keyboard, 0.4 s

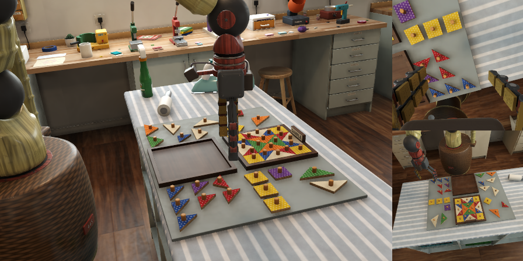R 50 403 795, -2 100 -1, 0 -1 -100, 110. Base. Camera 597, -3 42 91, 100 7 0

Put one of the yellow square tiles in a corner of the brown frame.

> d44 f50 w4 q8 x58
